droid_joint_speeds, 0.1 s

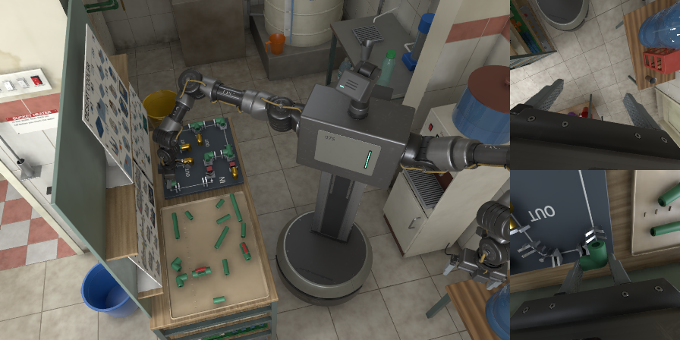R joints 75 99 -106 95 -51 -10 140, 271 -719 81, 12 -17 -98, 82 58 0, 44. L joints -20 133 23 115 -68 35 138, 419 446 399, 0 0 -100, 0 100 0, 110. Torso joints 816. Camera 1038 71 1549, -53 -25 -81, -38 92 -3

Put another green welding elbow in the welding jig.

[-0.05, -0.05, -0.08, -0.06, 0.13, 0.02, -0.01, 0.67, -0.01, 0.00, 0.00, 0.00, 0.00, 0.00, 0.00, 0.00, 0.000]
